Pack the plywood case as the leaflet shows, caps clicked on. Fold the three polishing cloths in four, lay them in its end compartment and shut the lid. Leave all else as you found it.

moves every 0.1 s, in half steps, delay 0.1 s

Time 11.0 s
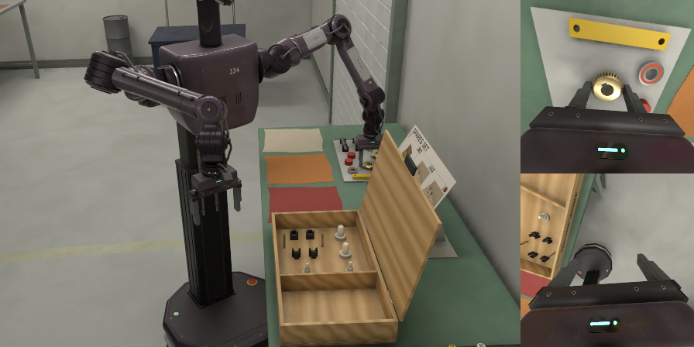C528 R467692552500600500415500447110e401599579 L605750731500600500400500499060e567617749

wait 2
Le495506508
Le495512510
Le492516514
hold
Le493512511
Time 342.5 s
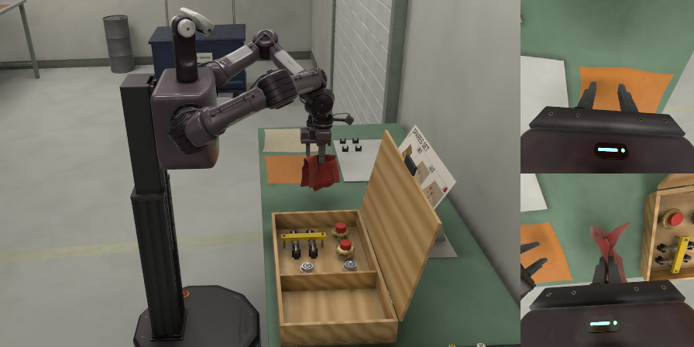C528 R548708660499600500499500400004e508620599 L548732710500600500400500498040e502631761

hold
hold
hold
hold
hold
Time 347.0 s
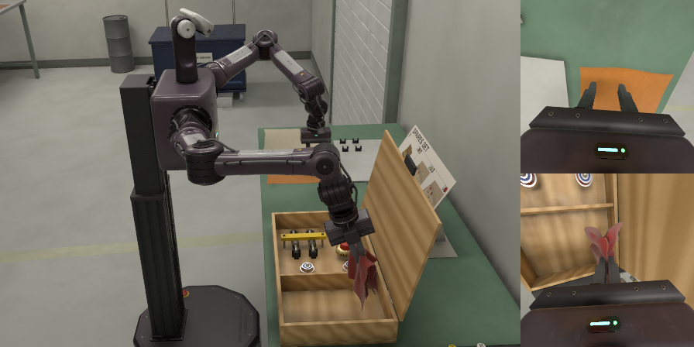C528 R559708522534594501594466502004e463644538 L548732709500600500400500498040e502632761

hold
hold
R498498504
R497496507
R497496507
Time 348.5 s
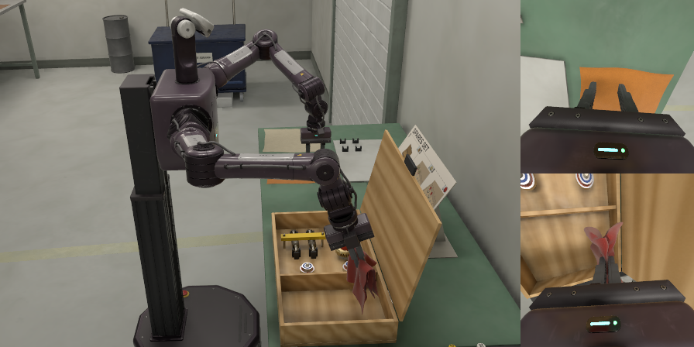C528 R559714524534594501594466502004e463646538 L548732709500600500400500498040e502632761

R502540511
R505540508e513514501
R510538505e518518503
R511538502e519510504
R499536503
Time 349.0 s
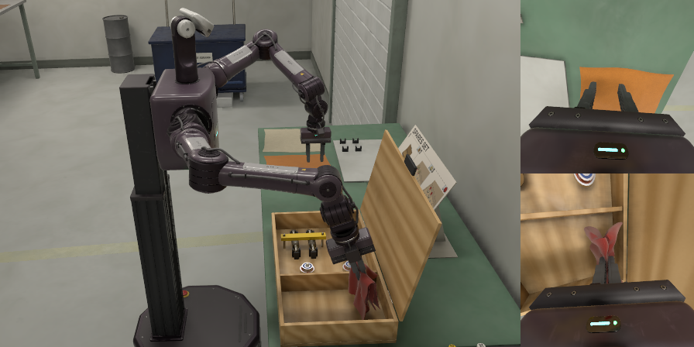C528 R561725526534594501594466502004e464650538 L548732709500600500400500498040e502632761

R483532503
R471530502
R465528501501500497500
R465528501
R465530501
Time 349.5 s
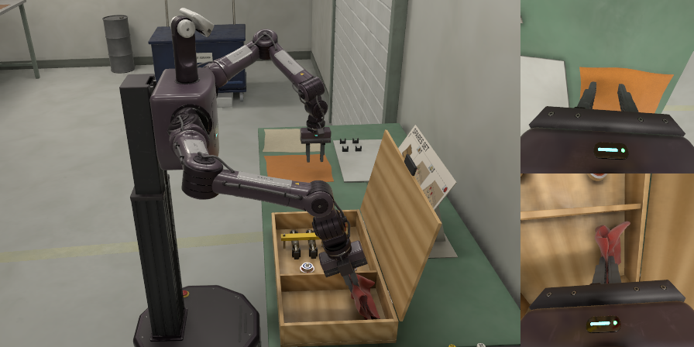C528 R556735526535594501594465502004e460653537 L548732709500600500400500498040e502631761

R468528501
R466528503
R468526501
R469524500
R475520502
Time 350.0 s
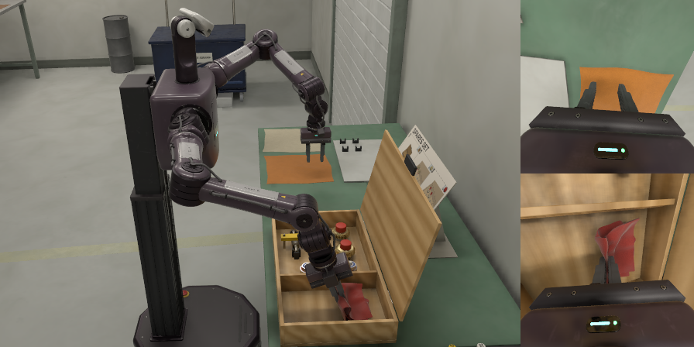C528 R547743526535594501594465502004e453657535 L548732709500600500400500498040e502631761

R478516502
R483512503
R487508501
hold
hold
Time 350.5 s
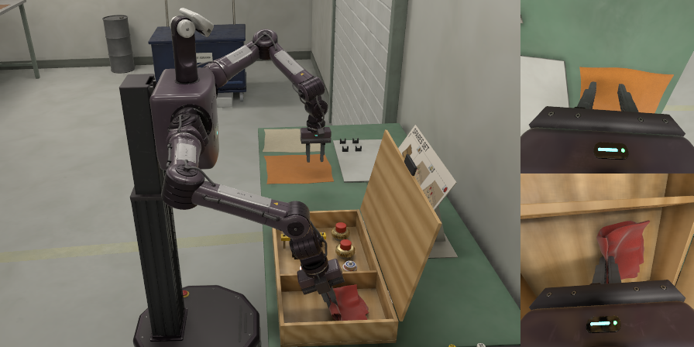C528 R543748526535594501594465502004e448658535 L548732709500600500400500498040e502631761

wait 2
R498496501498500501540
R498498501498500501540
R499498503500500500540
R497498502500500500540
R497496502500500500540
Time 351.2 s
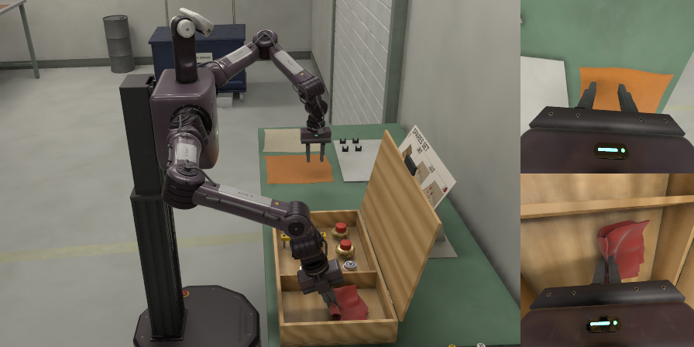C528 R543748526534594501594466502004e449658535 L548732709500600500400500498040e502631761

R498496501500500500533
hold
hold
hold
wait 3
R492486503 L496500500500500500503
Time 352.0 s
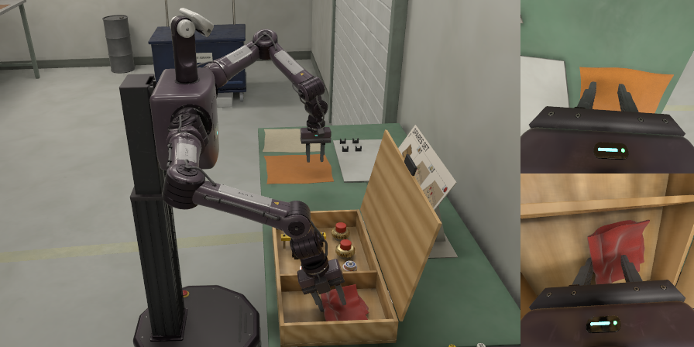C528 R543748526534594501594466502050e449658535 L548732709500600500400500498040e502631761

R483472503 L494500499
R475458502 L493498497
R472448504 L491498496
R469436515499500503500 L490498495
R473426529500498507500 L489500493
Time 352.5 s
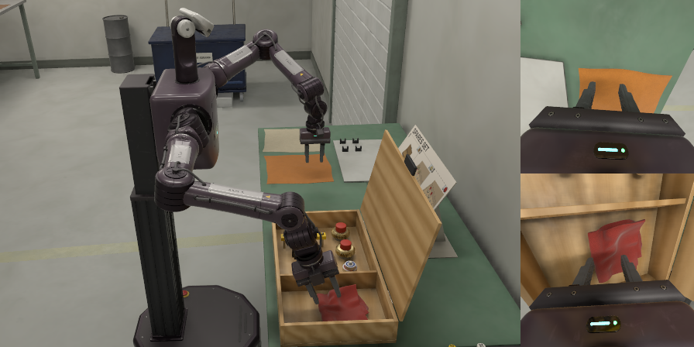C528 R539739526534594501594466502050e442660535 L547732708500600500400500498043e503631760

R483430548500498514500 L489500493
R494442561499500522500 L489500493
R499464548499500517500
R500486526 L497500499
R497496514
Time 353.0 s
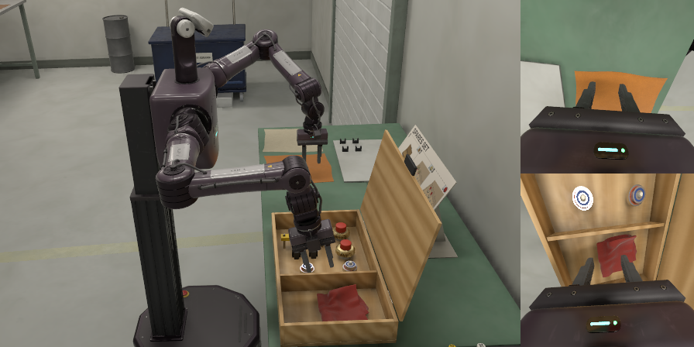C528 R535724537523597500597477503050e446657535 L544732706500600500400500498043e503632760

R496494512501500502500 L494498499
R497494514 L496498500
R501494516 L497500502
R500494514 L497500502
R500496514
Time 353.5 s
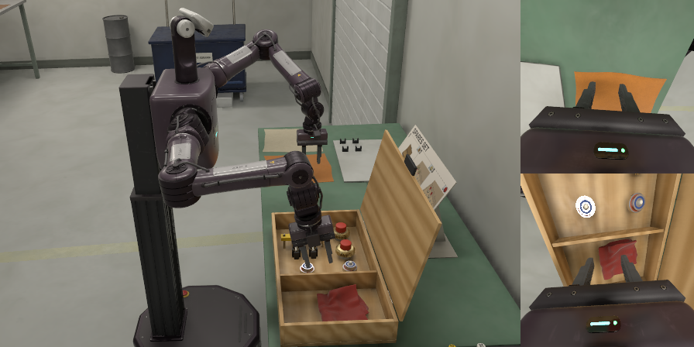C528 R535723540521598501598479503050e447657535 L544732706500600500400500498043e503632760

R500496514501500502500 L497498499
R500496514
R499494513 L496500500
R496494512498500501500
R496494512
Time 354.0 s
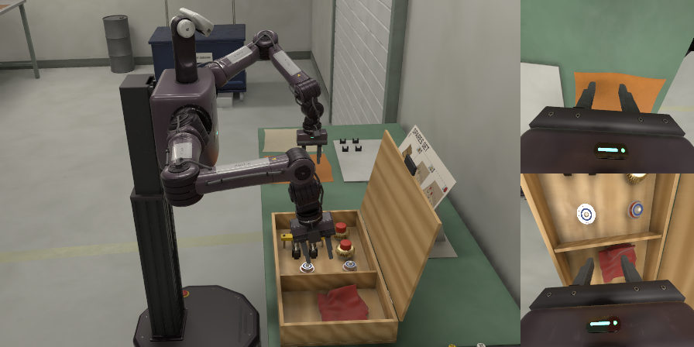C528 R535722543520598501598480503050e449656535 L544732705500600500400500498043e503632760

R499494513e513494501 L496498500
R498494515501500502500e512494500
R498494542499500503500e519490504 L494500499
R498496572500500504500e529462505 L492500495e503500493
R499498588500500504500e541456509 L489500493
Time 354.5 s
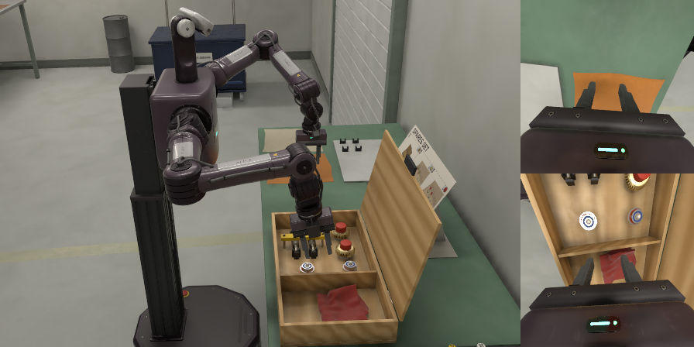C528 R535721549518598500598482503050e450655535 L543732705500600500400500498043e503631760

R500496604500502507500e550444511 L489500493
R495496605498502508500 L489498493
R495500598500500507500 L489498493
R498502594503498508500 L489500493
R497502589503500508500 L490500492
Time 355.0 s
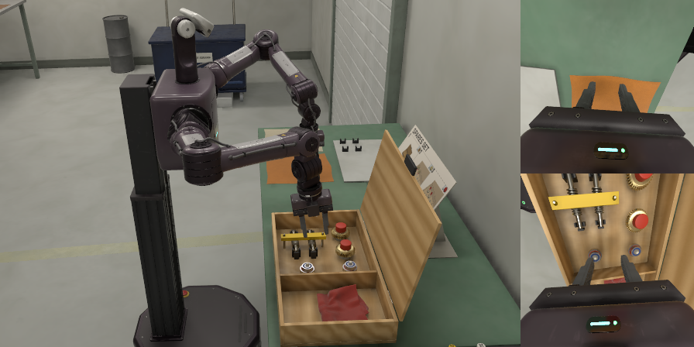C528 R535721574513599499599487502050e463644539 L541732703500600500400500498043e503631759

R498502591500500507500e568458537 L490500492
R499502593500500507500e571458545 L489498493
R498500594502500506500e568468547 L487498494
R497500592502500506500e565476551 L487500494500498500500
R498502591502500506500e566480555 L489500493
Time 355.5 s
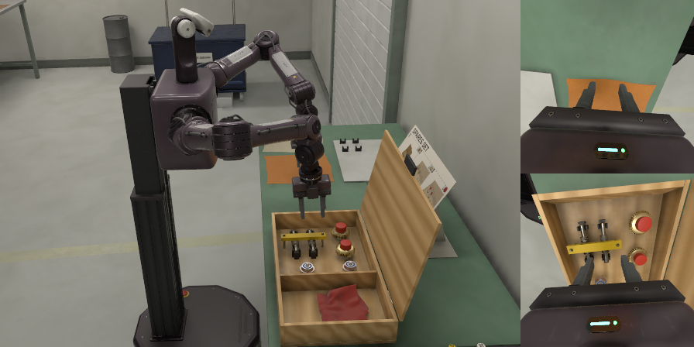C528 R535722599505600500600495502050e481633549 L538733700500600500400500498043e504631758

R500502590500498504500e564484559 L490500492
R499508588500498504500e560490561 L489500490
R499514588 L487500491
R497520582501500502500 L489498493
R496526576 L489498493
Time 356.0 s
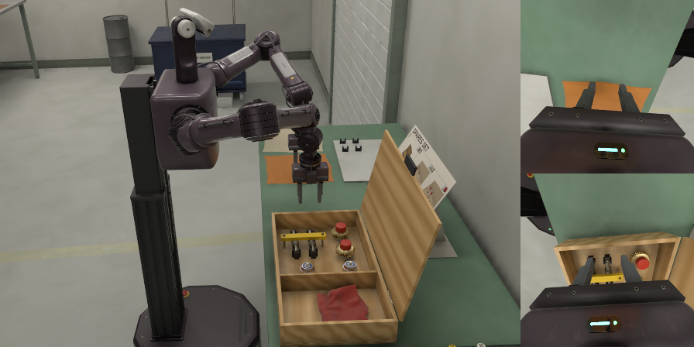C528 R535725624500600500600500503050e497629565 L535733698500600500400500497043e504632757

R497528563 L490498492
R498526549 L491500494
R498520534 L493500497
R497514525 L495498496
R498506515 L496498498
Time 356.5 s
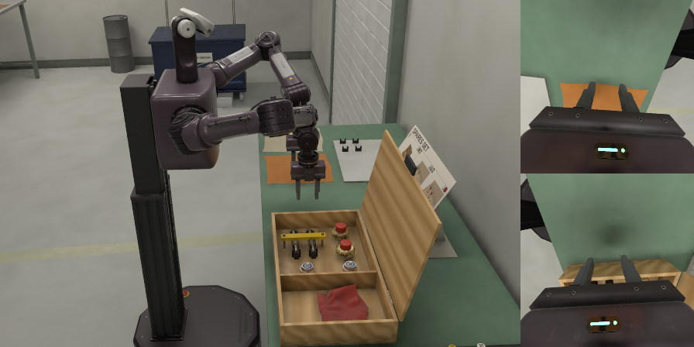C528 R535732640500600500600500503050e507633578 L534733696500600500400500497043e505632757

Re504496510
R497500499
hold
hold
hold
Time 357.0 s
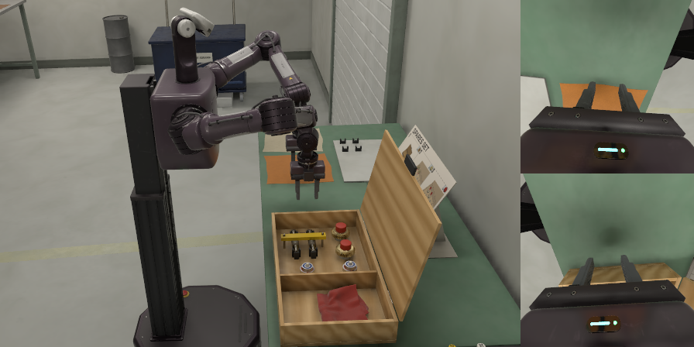C528 R535733642500600500600500503050e508633580 L533733696500600500400500497043e505632757

R499498498
R500498496
hold
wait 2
B500502500
B500508500
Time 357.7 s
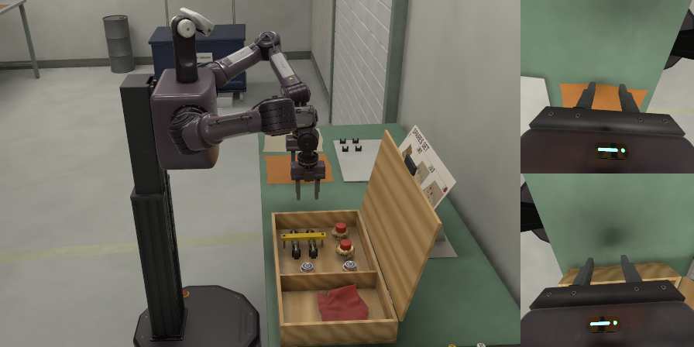C528 R535733642500600500600500503050e508633579 L533733696500600500400500497043e505632757

B500519500
B499531501
B499541502
R496498509 B499549502
B499554501
